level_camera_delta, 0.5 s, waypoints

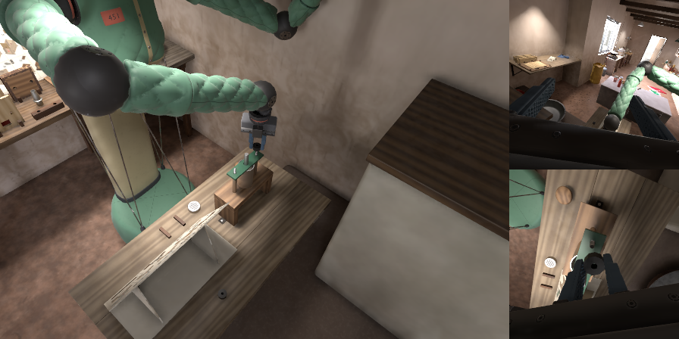R 56 789 782, 0 100 0, 99 0 -13, 28. L 292 229 1035, -22 7 -97, -98 1 22, 110. Camera 1084, 5 76 65, 100 -6 0

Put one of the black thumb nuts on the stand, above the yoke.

R500505502500500500472 L501500501500500500500
